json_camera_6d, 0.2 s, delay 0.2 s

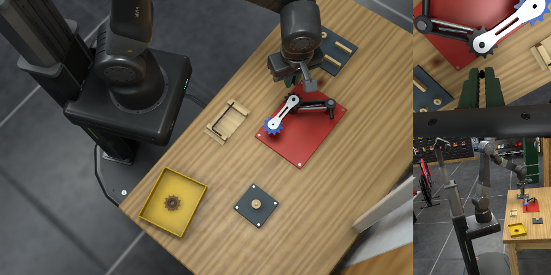R 201 -135 1079, 9 33 94, -94 33 -3, 7. Camera 1109, -9 -34 -94
{"arm": {"position": [0.201, -0.135, 1.079], "rotation": [0.320, 0.882, -0.346, -0.943, 0.333, -0.025], "gripper": 0.007}}

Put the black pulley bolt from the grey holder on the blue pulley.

{"arm": {"position": [0.160, -0.053, 1.057], "rotation": [0.411, 0.841, -0.351, -0.907, 0.417, -0.061], "gripper": 0.000}}
